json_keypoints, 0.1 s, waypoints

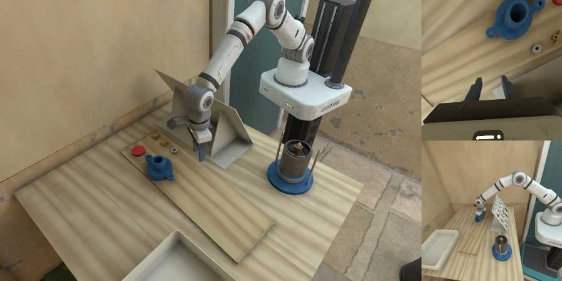R 694 184 118, 4 1 -100, -19 -98 -2, 44. Base. Camera 1021 757 778, -41 -62 -67, -84 55 0
{"arm": {"points": [689.4, 183.1, 238.4, 699.8, 215.4, 119.0, 687.5, 153.1, 117.9]}, "base": [0.0, 0.0, 0.000]}

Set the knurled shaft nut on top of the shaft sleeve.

{"arm": {"points": [713.4, 68.1, 191.1, 723.7, 100.6, 71.7, 711.2, 38.3, 70.6]}, "base": [-0.3, 0.0, 0.000]}
